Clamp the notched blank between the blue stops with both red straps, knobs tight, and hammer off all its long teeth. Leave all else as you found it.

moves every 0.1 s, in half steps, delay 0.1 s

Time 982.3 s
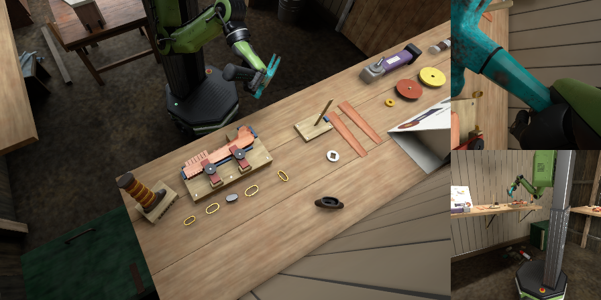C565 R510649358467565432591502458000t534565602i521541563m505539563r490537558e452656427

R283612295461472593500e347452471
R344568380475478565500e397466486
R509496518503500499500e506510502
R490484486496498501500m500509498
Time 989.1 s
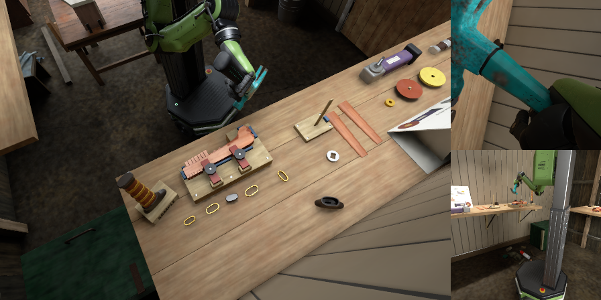C565 R503633348460554426590507457000t534565602i521541563m505539563r490537558e448646419

Rr500506492e511504499
hold
Re509504499
Re511510497
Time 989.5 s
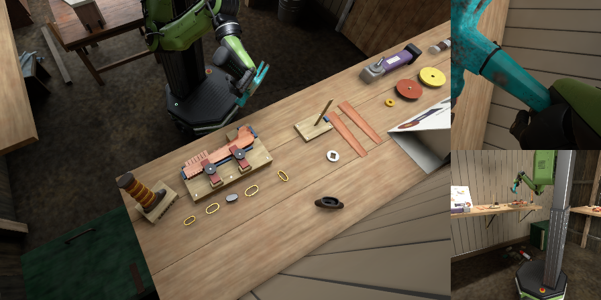C565 R503632349461555426590506457000t534565602i521542563m506540563r490537559e447644420

Re518520496
R507496504
hold
R507500504m499511501
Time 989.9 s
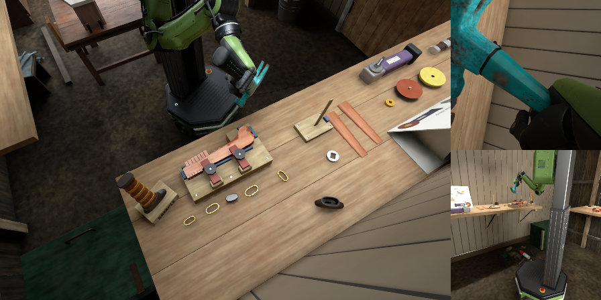C565 R503632349461555426590506456000t534565602i521542563m506540563r490537559e447644420

R507512504e508516501
R507528504e506532502
R507544504e505542504
R507544504e505542504
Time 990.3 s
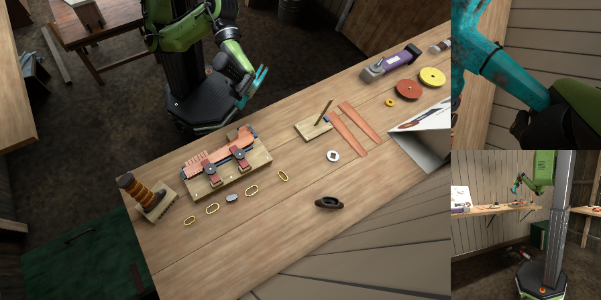C565 R503638349461555426590506457000t534565602i521542563m505540563r490537559e447649420

R506538506r499506492e506540502
R506530506e510538501
R508530507e511538499
R509532505r500506492e511538499
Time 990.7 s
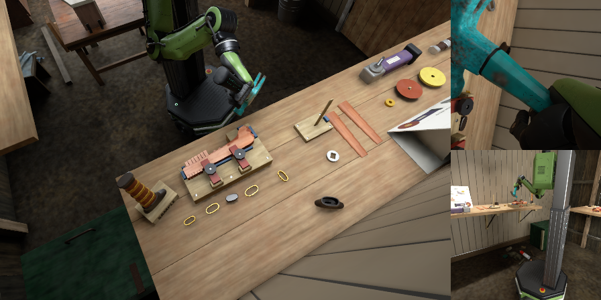C565 R502646349461555426590506457000t534565602i521542563m505540563r490537559e446656420

R509534505e510538501
R507532504e510538501
R506528506e513536498
Ri500505495e514530496
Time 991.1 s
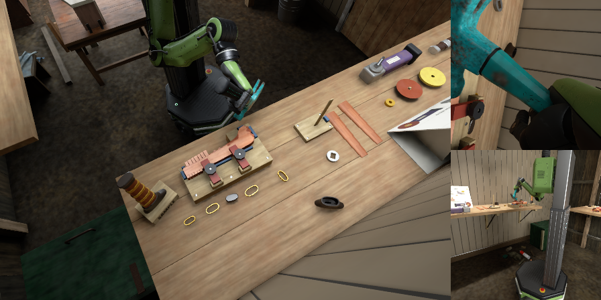C565 R502653349461555426590506457000t534565602i521542563m505540563r490537559e446664420

R509502505e516514497
Re513508498
hold
hold
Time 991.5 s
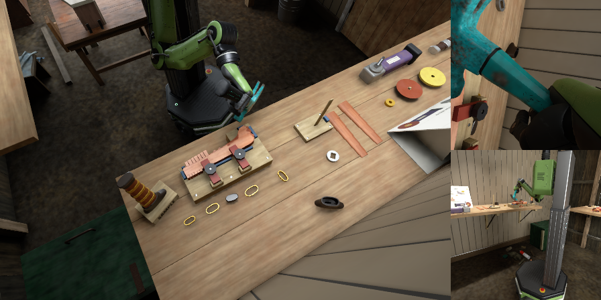C565 R503653349461555426590506457000t534565602i521542563m505540563r490537559e447665420

R553458574518500477500
R582432615526498465500m500511501
R521484513504492506500
R415574361476488561500
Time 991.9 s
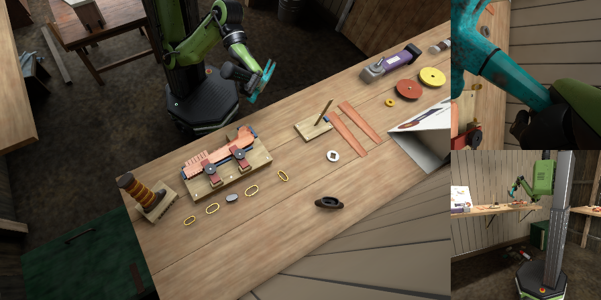C565 R511647359467562429591502459000t534565602i521542563m506540563r490537559e457665421

R322632281465482594500
R278636287467476601500e332464484
R387562410485486552500i500505495e418490492
R506490508501500498500r500503485
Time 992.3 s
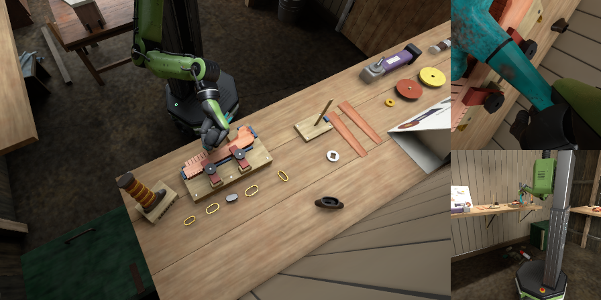C565 R486664329452531418586535463000t534565602i521542563m506541565r490538561e436661418

R490484486496498501500r499506490
Rm499510499r499506489e490494499
Re492504499
Rm500509498e492514497
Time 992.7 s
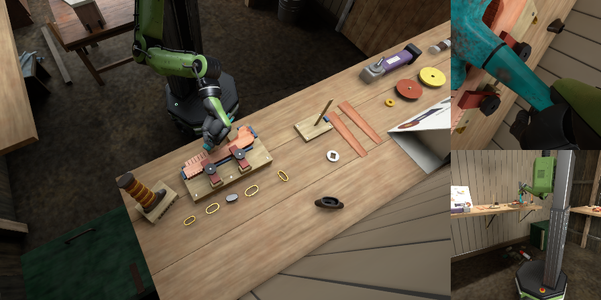C565 R485662328452531418586533462000t534565602i521542563m505540565r490538561e434658418

R491500495499496504500m500509498
Rr499505488
R492500497501496503500
R542478544511502480500e532512506
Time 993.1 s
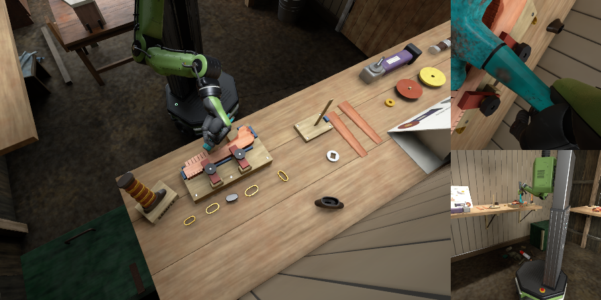C565 R485662328452531418586533462000t534565602i521542563m506540564r490537561e433657419

R609446610525510451500i499504495m499509498e587532512
R653414668536514430500e639542518
R653390687541512427500e658522525
R561452577519502475500r500506491e571506509
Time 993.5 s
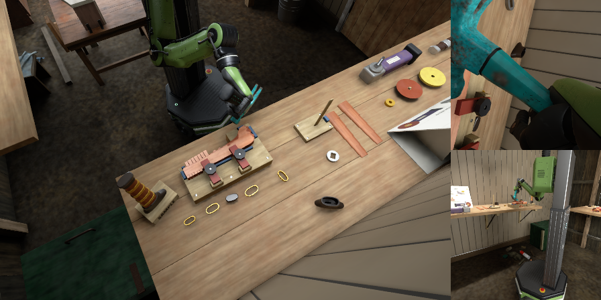C565 R510649357465563431591504458000t534565602i520541563m505539563r490537558e455662422

R438548406487490540500e444492486
R338620297468482584500i500505496e357482474
R287632290466476596500e338470480
R328592363477478575500e383474491
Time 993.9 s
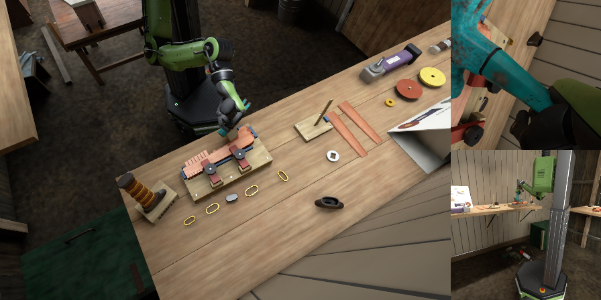C565 R484663327451531418586536463000t534565602i520541562m505539564r490537561e435657419

R491508503501496509500m500510499e494506500
R488490485496498501500
R485492487
R488492492i501505496r499506490e490496499
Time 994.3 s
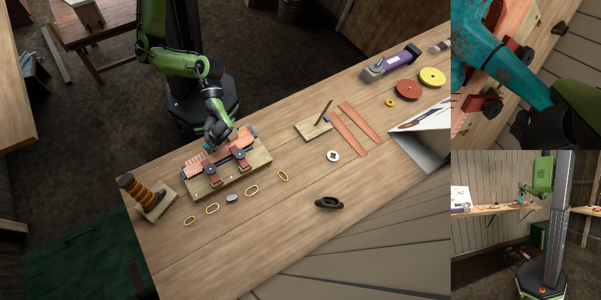C565 R485663328450532419585536462000t534565602i520541562m506540564r490537560e435657419

Re488504498
R494500494497496503500e491514495
Ri500505497e491514495
hold
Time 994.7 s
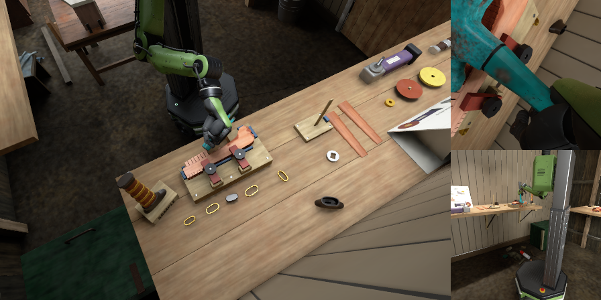C565 R485663328451532419586535462000t534565602i521542562m506540564r490537560e435656419

R523484525506500489500
R592454591518506459500
R645418655529510432500
R657392695536512421500e640530529
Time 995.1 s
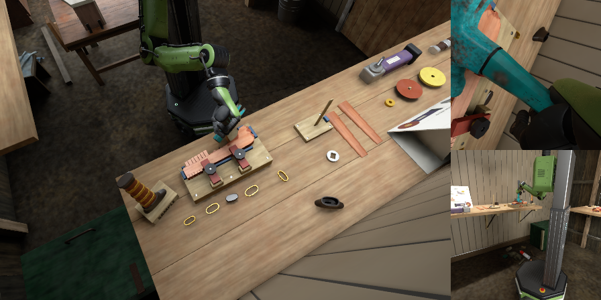C565 R500656344458552426590517460000t534565602i521542563m506540563r490537558e446659421

R592426625524506453500e596522515
R473522460494494519500e480510489
R366600319468484572500e374484473
R291632284462478597500e329468477
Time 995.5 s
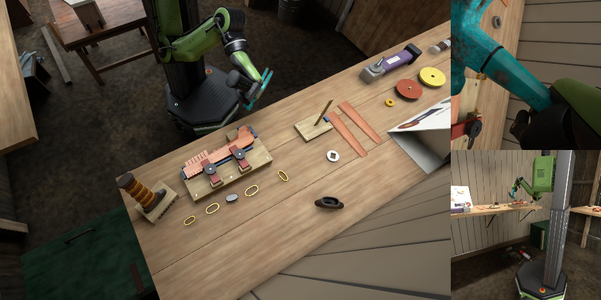C565 R505652349460554426591513460000t534565602i521542563m506540563r490537558e453661422

R295608331470476589500e355462486
R458518474495492522500r499506492e469496498
R495488490496498499500
R486490485
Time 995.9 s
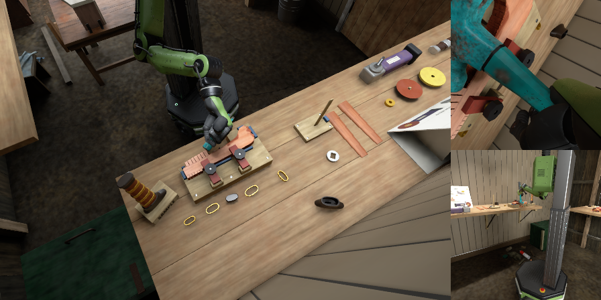C565 R486663329452531418586535463000t534565602i521542563m506540564r490537560e434657419

R488492492e490496499
Rr499506489e490504499
Re491514495
R490498492499496504500m499509498
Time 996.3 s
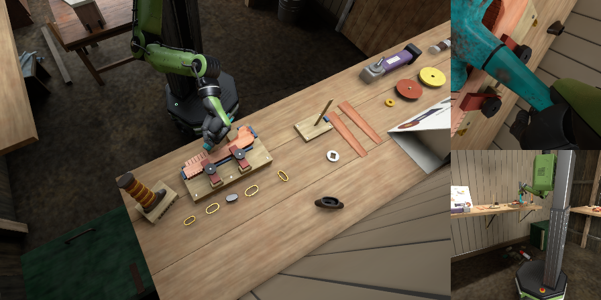C565 R485662329452532418586534463000t534565602i521542564m506540564r490537560e433655420

R490498492
R508492509503498497500i499504496
R572466568514504471500
R635432633528508442500
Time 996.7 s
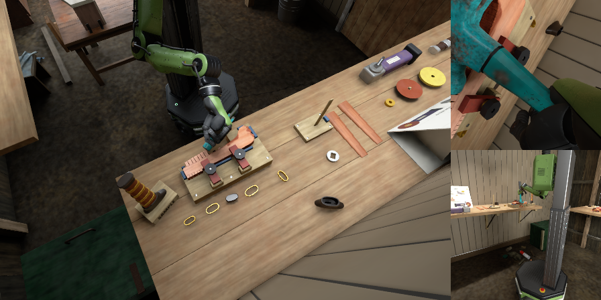C565 R489661333453538420588528462000t534565602i520542563m505540563r490537559e436656420

R664402680536510428500i500504495e638532528
R627408657532508441500e627524525
R513496513504496501500e521512499
R395580352474484559500e406484478
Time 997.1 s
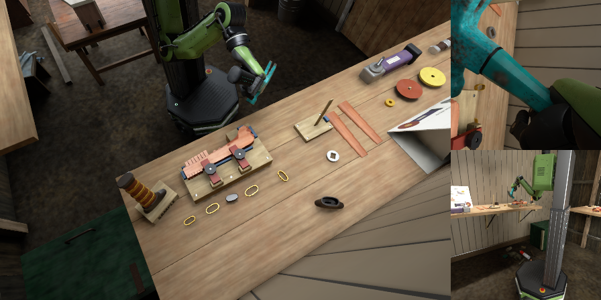C565 R512648357466560428592506461000t534565602i520541563m505539563r490537558e453660424

R307626289464478591500e342468473
R271616306464474596500i500505496e345456478
R387550421484484549500e425482492
R504490501499498497500
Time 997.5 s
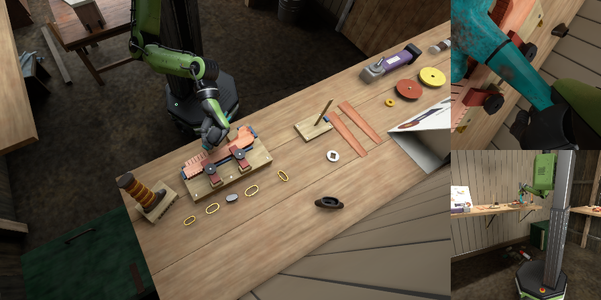C565 R486663330454531417586537466000t534565602i520542563m505540564r490537560e434655420

R487486481
hold
hold
Rm500510499
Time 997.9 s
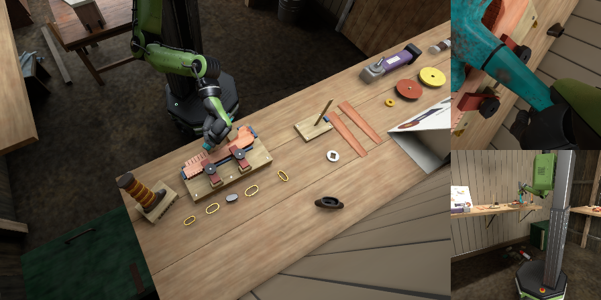C565 R486662328454531417587534464000t534565602i520542563m505540564r490537560e433654420

R495496496499496502500
R551474550511502478500r500506489
R622442620526508447500i501504496e586532520
R664408680536510428500e629544530
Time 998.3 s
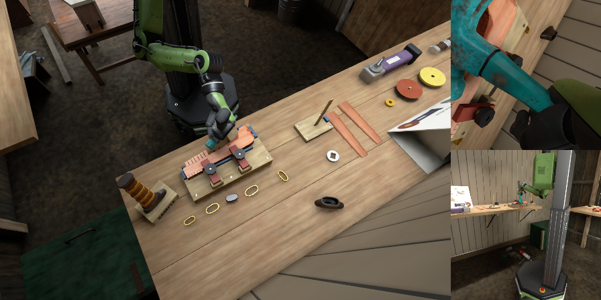C565 R492660334456540420589527464000t534565602i520542563m505540563r490537558e435654421

R653402695540510429500e645540533
R552460566513500479500m500510500e551512510
R426556392479488544500e432490482
R330618294462482584500r499506492e354472469
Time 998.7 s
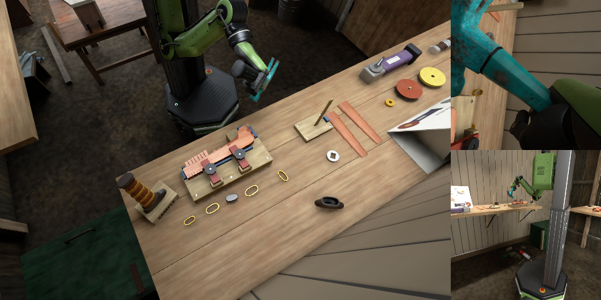C565 R512649357467559427593507463000t534565602i521541563m506539563r491537558e455660425

R287620297463476591500e342458475
R333578369474478572500i499505496e387464486
R491502503499496508500e492504499
R492490487496498499500
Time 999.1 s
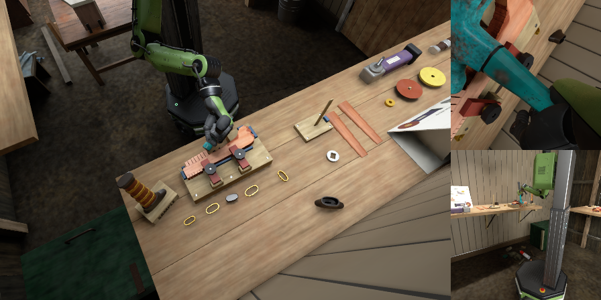C565 R487663330456530416587536467000t534565602i521542563m506540564r490537560e434654421

R489494488
R490494492
R495496496
hold
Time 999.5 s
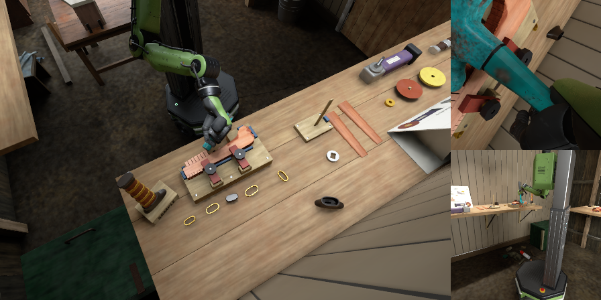C565 R486663329455530416588534466000t534565602i520542563m506540564r490537560e432654421

R526486523506500489500
R591460589522510459500
R646430651536516434500
R663402690546516425500i500504496
